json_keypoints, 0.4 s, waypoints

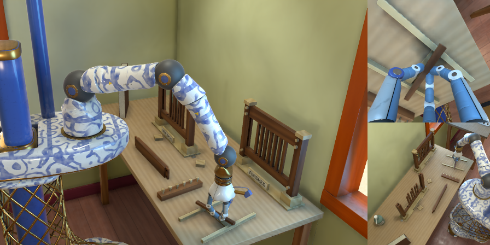R 493 -306 732, 2 1 -100, -89 -46 -2, 9, tips 0 -19 147, 6 6 145, -7 7 145. Base. Camera -12 -1296 1635, 30 85 -44, 95 -32 4
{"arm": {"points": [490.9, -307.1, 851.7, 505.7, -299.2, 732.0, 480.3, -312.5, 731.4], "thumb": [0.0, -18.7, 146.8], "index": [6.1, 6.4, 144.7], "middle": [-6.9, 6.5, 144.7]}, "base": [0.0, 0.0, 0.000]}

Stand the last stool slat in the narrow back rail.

{"arm": {"points": [497.3, -179.9, 928.8, 542.1, -172.4, 817.3, 526.3, -183.5, 812.0], "thumb": [0.0, -8.4, 142.2], "index": [-0.4, -0.4, 140.0], "middle": [-1.2, 0.7, 140.7]}, "base": [0.0, 0.2, 0.000]}
